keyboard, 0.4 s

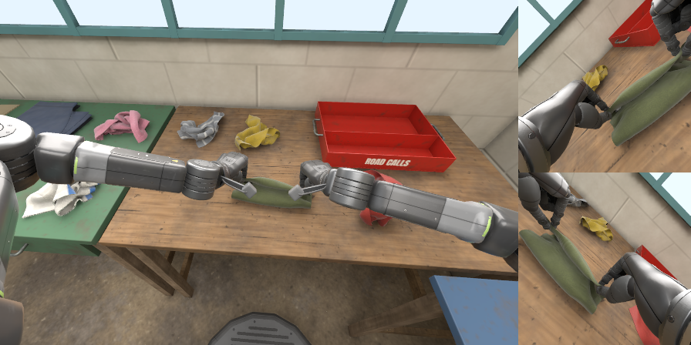R 129 503 384, -7 98 18, -19 -19 96, 0, tips 16 36 125, 17 50 125, 6 45 63, -10 43 56, -22 42 51. L -53 507 422, 10 96 25, -36 27 -89, 0, tips 15 -41 124, 16 -54 126, 6 -45 62, -10 -43 56, -22 -41 51. Base. Head 4 46. Camera 1374, 0 75 66, 100 0 0

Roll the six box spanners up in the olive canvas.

R> f1 s1 L> s1
